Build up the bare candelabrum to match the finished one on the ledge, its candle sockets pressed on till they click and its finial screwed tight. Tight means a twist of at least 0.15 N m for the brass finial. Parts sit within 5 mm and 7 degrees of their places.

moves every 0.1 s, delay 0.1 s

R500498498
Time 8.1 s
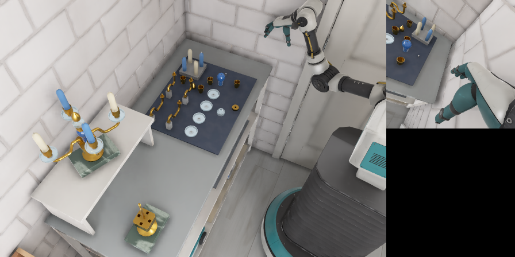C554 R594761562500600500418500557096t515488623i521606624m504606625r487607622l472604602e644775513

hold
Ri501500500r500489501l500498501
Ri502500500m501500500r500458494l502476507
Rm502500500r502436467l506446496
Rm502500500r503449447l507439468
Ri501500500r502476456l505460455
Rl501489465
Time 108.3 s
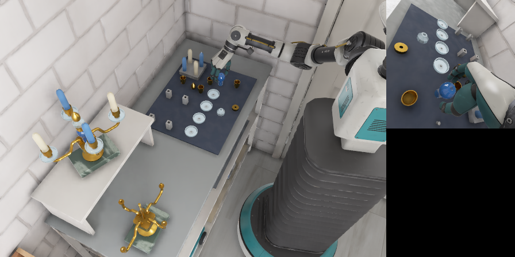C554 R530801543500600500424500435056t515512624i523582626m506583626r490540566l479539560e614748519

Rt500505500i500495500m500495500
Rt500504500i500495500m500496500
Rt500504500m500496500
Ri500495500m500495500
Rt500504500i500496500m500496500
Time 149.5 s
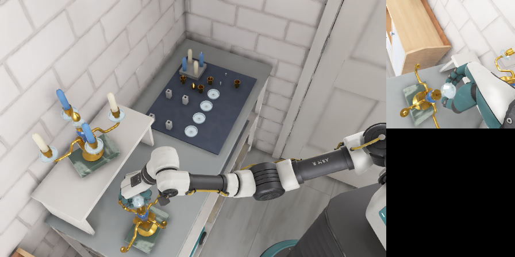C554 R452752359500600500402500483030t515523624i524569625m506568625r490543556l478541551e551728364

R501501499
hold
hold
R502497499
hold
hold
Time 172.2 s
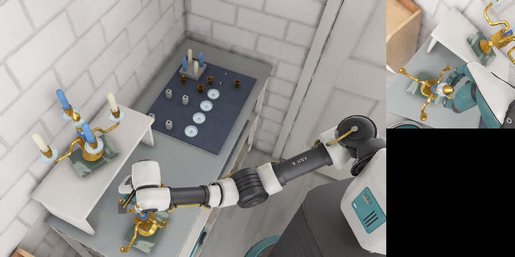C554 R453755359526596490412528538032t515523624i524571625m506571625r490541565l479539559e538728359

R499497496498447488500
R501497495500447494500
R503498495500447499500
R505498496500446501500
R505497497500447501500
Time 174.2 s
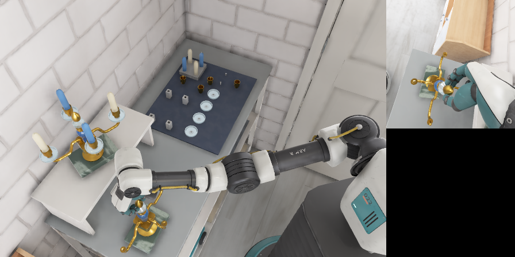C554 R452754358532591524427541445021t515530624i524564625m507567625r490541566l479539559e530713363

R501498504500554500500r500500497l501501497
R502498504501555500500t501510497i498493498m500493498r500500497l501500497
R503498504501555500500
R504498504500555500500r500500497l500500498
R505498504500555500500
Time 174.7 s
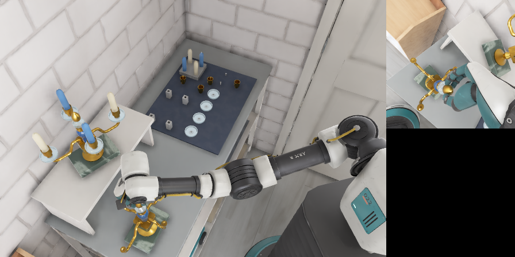C554 R452754359539592490411540523019t516530624i525564625m506565625r490540561l480539555e533720362

R505498504500555500500t499510498r500500497l500501498
R506498503500555499500
R507498502500555499500
R507498501500555499500t499512497m500496499r499501498l500501499
R507498500500555500500
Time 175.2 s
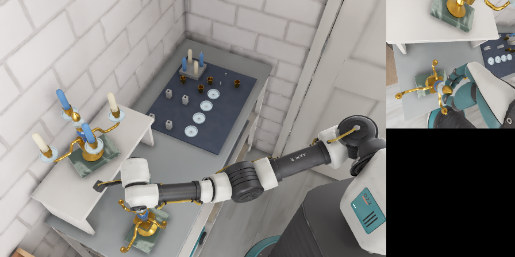C554 R453754359508592461479540589019t516529624i524563625m506564625r491540558l479540552e533719359

R507498499499551500500
R506498499499532499500r500502499l500501499
R504498500500512499500
hold
hold
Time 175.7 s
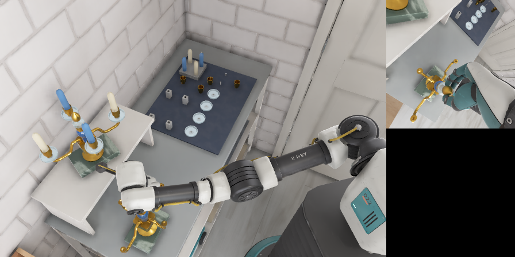C554 R453754360484591463533540585019t515528625i524562625m506563625r490543556l478542551e532714358

R503498499t500510497i499497499m500498499
Rt500503499i500499500m500499500
Rt500499500i500501500m500501500
R502499499499495500500t500497500i500503500m500504500
R501499499499477500500t500496500i500505500m500506500
R499499498500459499500t500496500i500507500r500498504l500498504
R497498498500448500500t500498500m500503500r500499504l500499503
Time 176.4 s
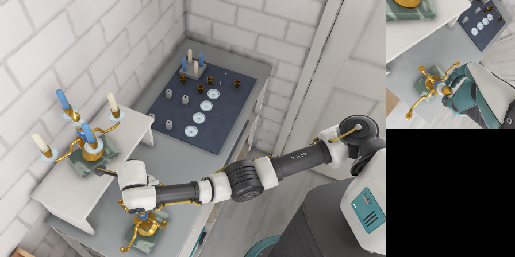C554 R453754360493591460514541590028t515524625i524566625m506568625r490543556l478542551e532716358

R497498498500446500500i500503500r500498507l501498506
R498498498501446500500t500501500l500499503
R498498497501445500500r500499505l500500502
R499498496500445500500r500500502l500500502
R500498496500445501500r500500502l501499502
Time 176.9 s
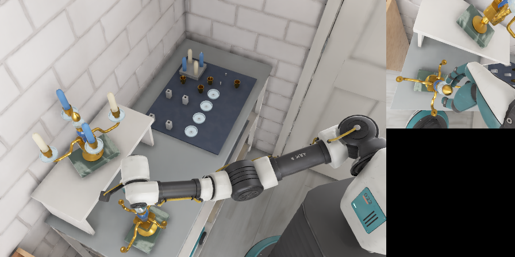C554 R452754359530591473433541562032t515523625i524570625m506570625r490540564l478540557e533719360

R500498495500446501500l501499503
R501498495500445500500
R502497495500445500500
R503498496500445500500
R503498496500446500500
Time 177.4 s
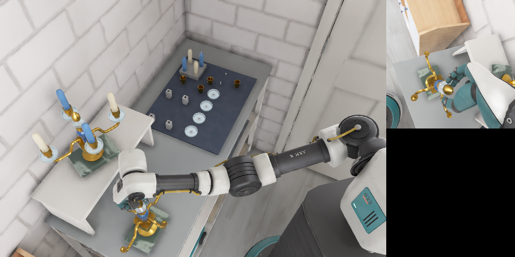C554 R452754359539591511412541476031t515523625i524570625m506570625r490540566l479539560e532717362

R504498496500446501500
R505498496500445501500
R505498497500449500500
R504498498500468500500
R503498499500488500500
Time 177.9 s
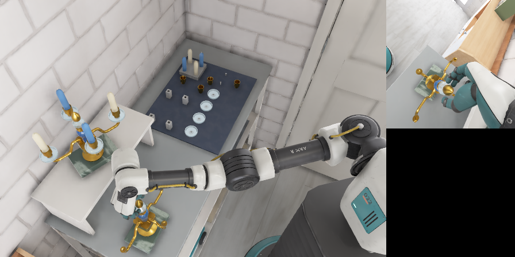C554 R452754358515591538467541415031t515523625i524570625m506570625r490540566l479539560e529707363

hold
hold
hold
hold
R503498499
hold
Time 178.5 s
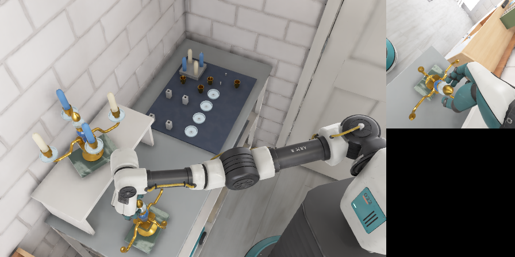C554 R453754358513591539471541414031t515523625i524570625m506570625r490540566l479539560e529705362

hold
hold
Rt500506499i500496500m500496500
hold
Rt500505500i500496500m500496500
R502498499500505500500t500503500i500496500m500501500
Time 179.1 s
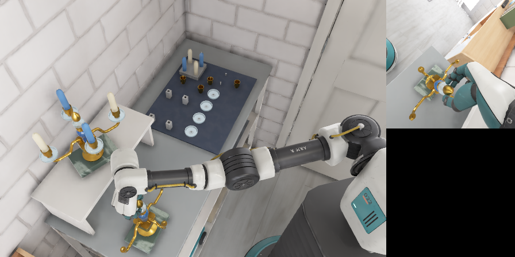C554 R453754358513591539471541414024t515528624i524567625m506567625r490540566l479539560e529706362

R501498500500522500500t500498500i500496500
R500499501500540500500i500496500
R499499502500551500500t501502500i499500500m500499500
R499498504500554501500t501507499i499498499m500497499r500500499l500501499
R500498504500555501500t501512497i499496498m500495498r500500497l500500497
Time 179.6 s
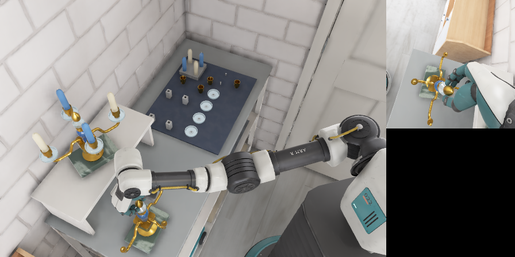C554 R453754358533591525427541445023t515528624i524565626m506568625r490540566l479539560e530712363

R501499504500554500500i499495498l501500497
R502499504500555499500i499494499m500495499r500500497l501500497
R502498504500555500500i499494499r500500497l501501497
R503498504500555500500t501510498m500494499
R504498504500554499500r500500497l500500498
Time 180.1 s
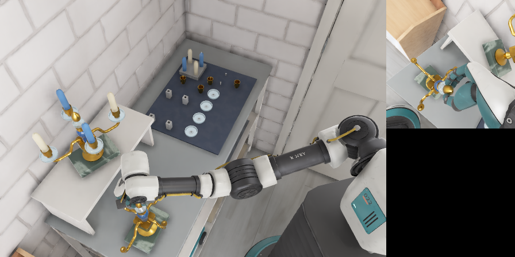C554 R452754359537592485414540532020t515530624i524564625m506567625r490540561l479540555e533720362

R505498503500554499500t500509498m500496499r500500497l500500498
R506498502501554499500t500511497i498494498m500496498l500500498
R507499502500554499500r500501498l500501498
R507498501500555500500t499511497
R507498500500556499500m500497499l500501499
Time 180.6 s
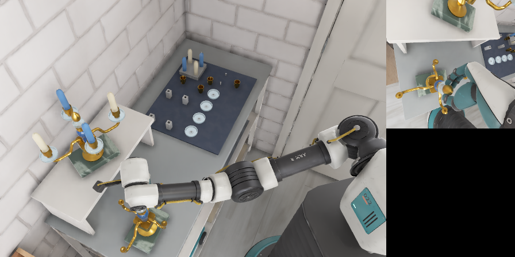C554 R453754359513591461470541586020t516530624i524564625m506565624r490540558l479540552e533719359

R507498500500551499500r499501499l500501499
R506498499500533499500
R505498499500512499500
Rt500513496i499495499m500498500r500502499
hold
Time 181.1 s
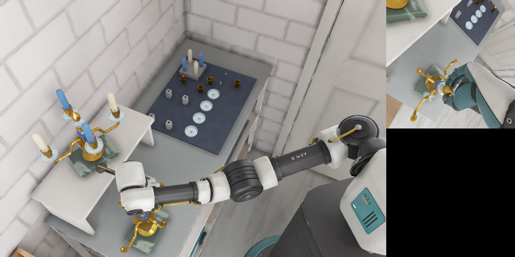C554 R453754359485591463533540585020t515529624i524563625m506565624r490542556l478541551e532714358

Rt500510497i499496499m500499500r500501499
R503499499t500503499i500499499r500499500
R503499499499498500500t500499500i500501500m500501500
Rt500497500i500504500m500504500
R502499499500494500500t500497500i500505500m500505500
R500498498500477500500m500502500
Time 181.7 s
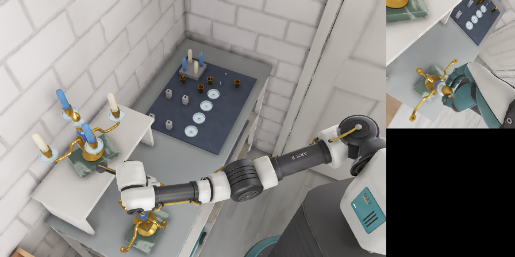C554 R453754360485591462532541585024t516526625i524565625m506566624r490542556l478541551e532714358

R498498498500459500500t500499500
R497498499500449500500t500498500m500500501r500499502l500499501
R497499499500446500500t500499500i500501501m500501501r500499506l500499503
R498498498500446501500m500502501r500499506l500498506
R498498497500445501500i500501500r500499503l501499505
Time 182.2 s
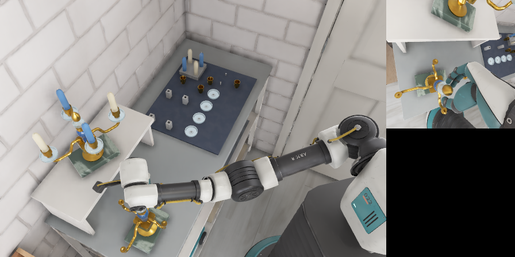C554 R453754359517591463462541583030t515523624i524569625m506569625r490541560l478540553e533718359

R499498496500445500500r500500502
R499498495500446500500r500500502l501500502
R500498495500445501500r500501503l500500502
R501498495500446501500r500500502
R502498495500446501500r500500502l500500502
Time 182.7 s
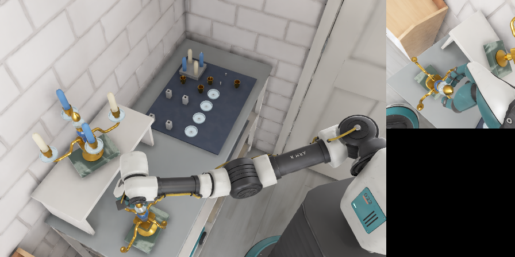C554 R452755359541591494410541512031t515523624i524570625m506570626r490541564l479539558e533719362

R503498496500445500500
R503498496500445500500
R504497496500445501500
R505498496500445501500
R505498497500449500500
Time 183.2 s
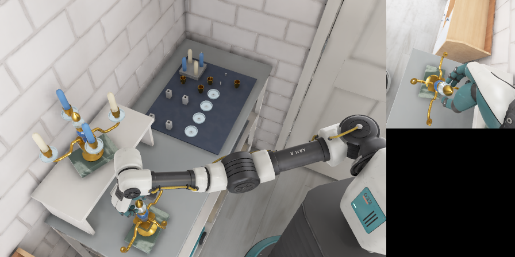C554 R452754358526591531441541430031t515523624i524570625m506570626r490540566l479539560e530712363

R504498498500468500500
hold
R503499500500498500500
hold
hold
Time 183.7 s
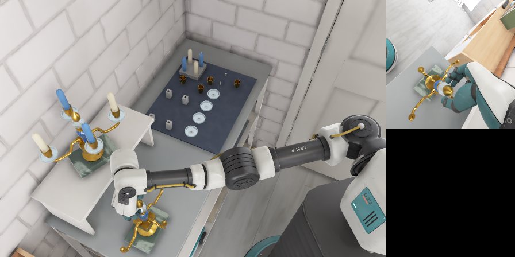C554 R452755358513591539472541413031t515523624i524570625m506570626r490540566l479539560e529705362

R502497499t500505500i500496501m500495500
R502497499500501501500
R502497499500502501500t500505500i500495500m500494500
R502498499500505500500t500505500i500493500m500494500
R501498500500522500500t499500500i500493500m500499500
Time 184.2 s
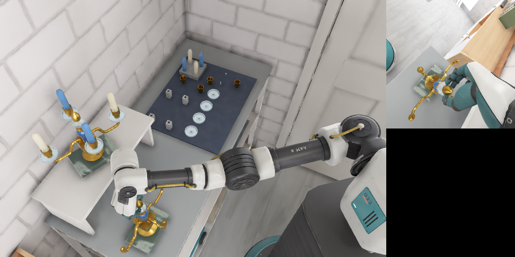C554 R452754358513591538469540414023t515527625i524566626m506565626r490540566l479539560e529706362

R500498501500540500500t500502499i500499499m500498499
R500499503500551500500t501507498i499498498m500497498r500500499l500500499
R499499504500554500500t502512497i498497498m500494498r500500497l500500497
R500499503500555500500t502510498l501500497
R501499503500555500500t501510498i499495499m500494498r500500497
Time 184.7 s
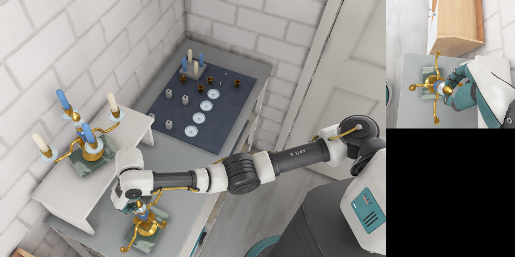C554 R452754358536592517418540460020t515529624i524563625m506564625r490540564l478539558e531714363

R502499503500555500500t501511497m500493498r500500497l501501497
R503499503500555500500t501510498m500494498
R504499503500555499500t501511497r500500497
R505499503500555499500t501512496i499494498m500493497r500500497l500500498
R505499502500555499500l500500498
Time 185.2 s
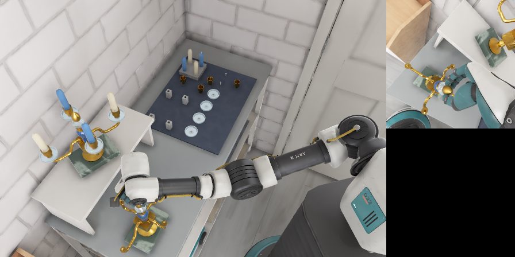C554 R452754359534591478422540548019t515529624i524563625m506564626r490540560l479540555e533720361

R506499501500555500500r500501497l500500498
R506498500500554500500i499495499l500501498
R507498500499554499500
R507498499499555499500
R506498498500551500500t500508498i499496499m500494498r499501499l500501499
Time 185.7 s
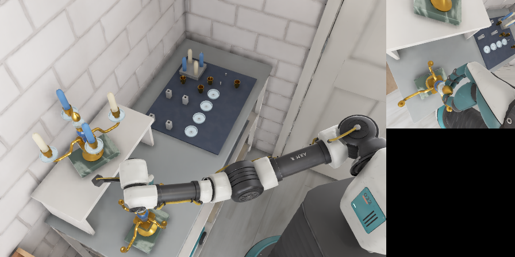C554 R453754359504591459489541591019t516529624i524563625m506564625r491541557l479541552e533717359

R505498498500533500500
Rr499502499
Rt500510498m499494498
Rt501511498
Rt500509498m499495498
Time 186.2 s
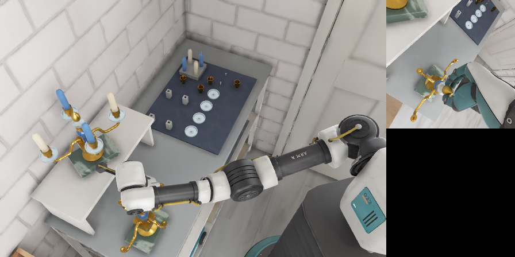C554 R453754359484591462533541585019t516528624i524563625m506564625r490543555l478542551e532714358

Rt500503499i500499499m500498499
R501499499t500499500i500501500m501501500r500499500
R501499499500498500500t500496500i500503500m501504500
R501499499500494500500t500495500i500505500m501506500
R500499499500477500500m500504500
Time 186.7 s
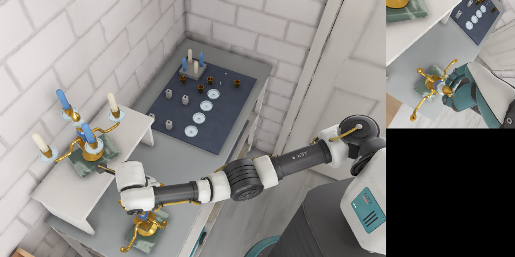C554 R453754359486591462532541586024t516526624i524565625m507566625r490542556l478542551e532713358

R498498500500459500500t500499500
R497498500500450501500i500502500m500502500r500500502l500499501
R497497499500446501500m500501500r500499506l500498504
R498498498500445500500t499500500r500499505l501497504
R498497497500446500500l501499505
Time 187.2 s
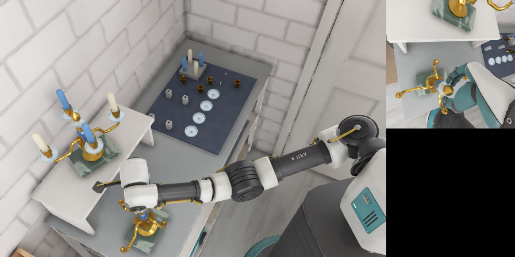C554 R452754359513591461470541586031t516524624i524569625m507570625r490542558l478541552e533718359

R499499497500445501500r500498503
R500498496500445501500r500498503l500500503
R501498495501446501500r500499503
R501497495500445501500r500500502l500500502
R502498495500445500500
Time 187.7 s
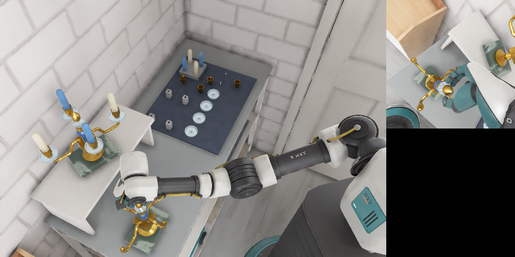C554 R452754359540591494409541513031t515524624i524570625m507570625r490539564l478539558e533719362

R502498496500446500500r500501502
R503498496500446501500
R504498496500445501500
R505498496500445501500
R505498497500448501500l501499501
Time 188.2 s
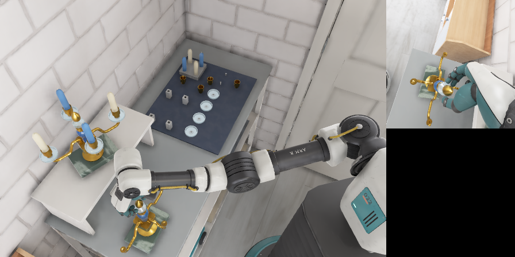C554 R452754358530591528434541437031t515524624i524570625m507570625r490540566l478540559e530712363

R504498498500468500500
R503498499500488500500
hold
hold
R502497500500502500500t500505500i499496500m499495500
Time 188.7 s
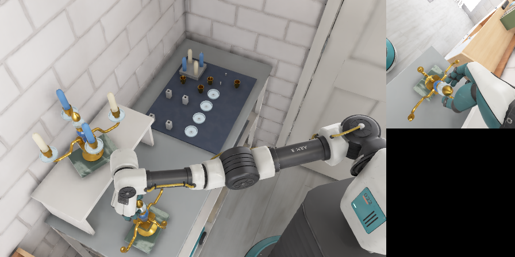C554 R452755358512591539472541413031t515524624i524570625m507570625r490540566l479539560e529704362

hold
R503498500500502500500t500505500i500496500m500495500
R503499500500505500500t500499500i500496500m500495500
R501499500500522500500t500499500i500496500m500495500
R500498501501541500500i500496500m500501500
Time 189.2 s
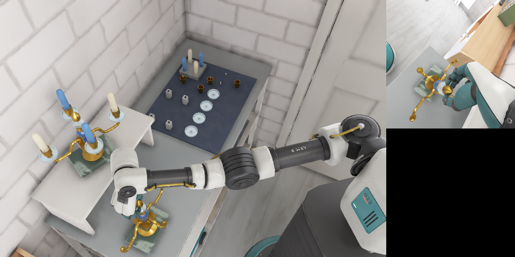C554 R452754358516591537465540416023t515527625i524565625m506564626r490540566l479539560e529705363

R499498503501551500500t501506499i500499500m500498499r500500499l500500499
R500499504500554500500t501511498i499498499m500496498r500500497l500500498
R500499504500555500500t501512497i499497499m500493498l501500497
R501499504500555500500t501509498m500495498r500500497
R502499504500554500500t501509498i499495499m500494498r500500497l501501497
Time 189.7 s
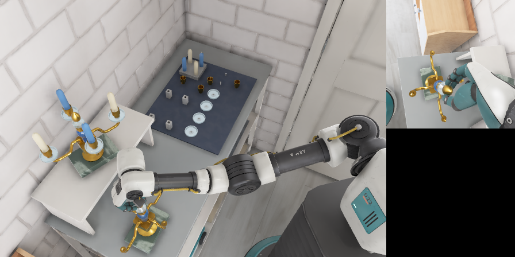C554 R452754359540591509411541478020t515529624i524564625m506565625r490540564l479539558e531715363

R503499503501555500500t500507498m500495498r500500497
R503499503501555499500t500509498i499495498r500500497l500500498
R504499503500555500500t500508498r500500497l500500498
R505498502500554500500t501510497l500500498
R506498502500555500500t500508498i499497499r500501497l500501498
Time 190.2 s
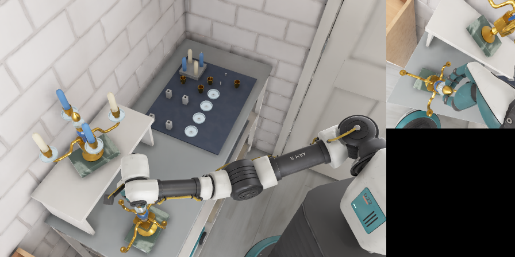C554 R452754359529591471434540563020t515529624i524564625m506564625r490540559l479539554e533719361

R506498501500554499500l500501498
R506498500500554499500
R506498500500555500500r500501499l500501499
R506498499500552500500
R505498499500533500500
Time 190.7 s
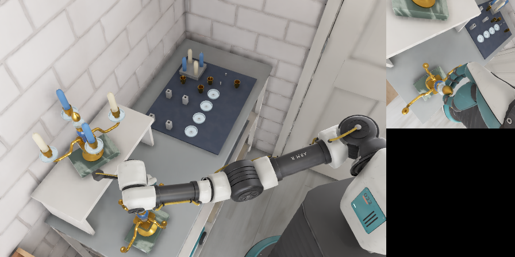C554 R453754360492591460517541590020t514528624i524564625m506564625r490541557l478541552e532716358

R503498499t501509498r499501499l500501499
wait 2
Rt501505499i500498499m500498499
Rt499500500i500499500m500499500r501500501l500499501
R502499499500499500500t500498500i500502500m500502500
R501499499500495500500t500496500i500505500m500504500
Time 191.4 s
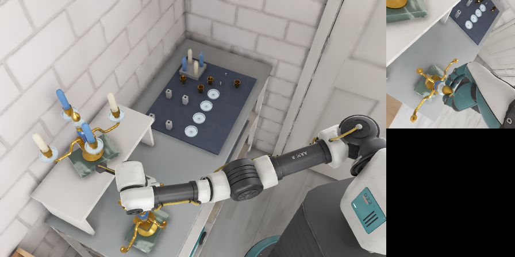C554 R453754360485591462534541585022t514527624i524564625m506565625r490542556l478542551e532713358

R500498499500478500500t500496500m500505500
R498498500500460500500
R498498500500449500500r499499502l501500501
R498498499500446501500m500501500r499500503
R498498498500446501500t501500500i500501501r500499503l501498505
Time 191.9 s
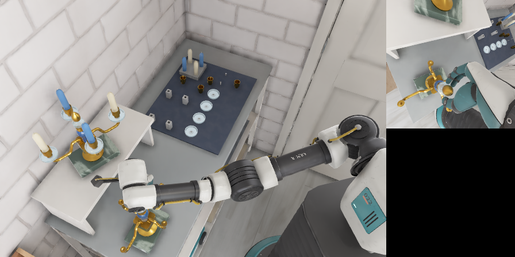C554 R452754359505591459489541591031t514523624i524569625m506570625r491542557l478541552e532716359

R498498497500446500500l500499504
R499498496500446500500r500497504
R499498496500446501500l500500502
R500498495500445501500r500499503
R501498495500445501500r500500502l500500502
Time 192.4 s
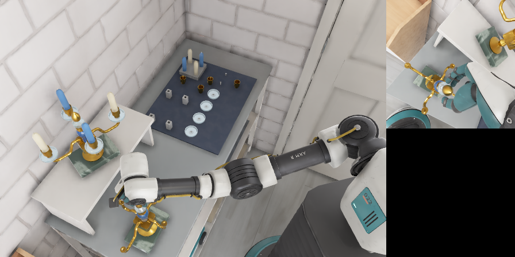C554 R452755359538591486414541532031t515523624i524570626m507570625r490539563l478540557e533719361

R502498495500445500500
R503498496500446500500r500501501
R503498496500445501500r500501502l501499501
R504498496500446501500l501499501
R505498496500445500500
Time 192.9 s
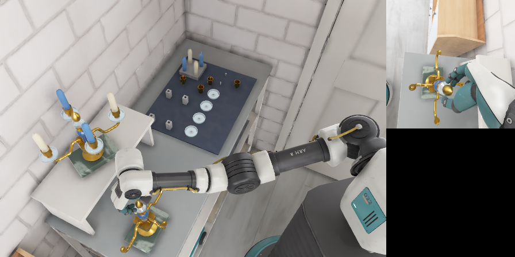C554 R452755358533591525427541445031t515523624i524570626m507570625r490540566l479539559e531713363

R505498497500449500500
R504498498500467501500
R503497499500487501500
hold
hold
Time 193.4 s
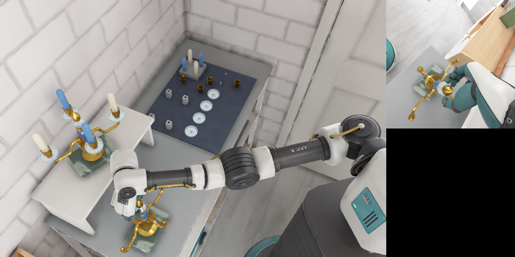C554 R452755358513591539470541414031t515523624i524570626m507570625r490540566l479539559e529705362

R503498499500501500500t500505500i499494500m500495500
R503498499499502499500
Rt500505500i500494500m500495500
R502498500500505500500t500502500i500496500m500495500
R501499500501522500500t500499500i500499500m500497500
R500499501501540500500t500505499i499496499m500498499r500500499
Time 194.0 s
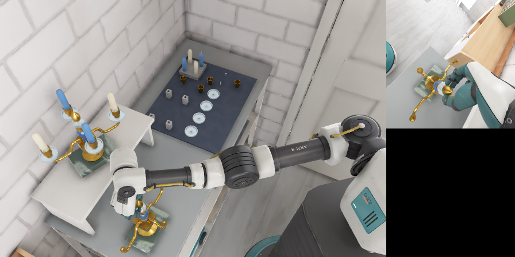C554 R452754358515591538467540415023t515527625i524565626m507565626r490540566l479539559e529704363

R500499503500550500500t501511497i499494498m500497498r500500497l500500498
R500498504500554500500t502515496i499493498m500496498l501500497
R500498504500555500500m499495498r500500497
R501498503501555500500t502512497r500500497l501501497
R502498503501554500500r500500497
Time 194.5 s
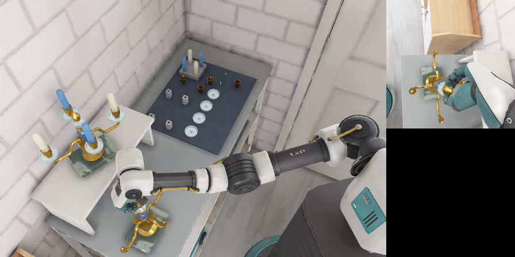C554 R452755359539591512414541470019t515529624i524564626m507564625r490540563l479539557e531715363

R503499503501555500500i499493498m500495498r500500497l500500498
R503498503500555499500r500500497l500500498
R504498503500555499500
R505498502500554500500r500501498l500501498
R505498502501555500500
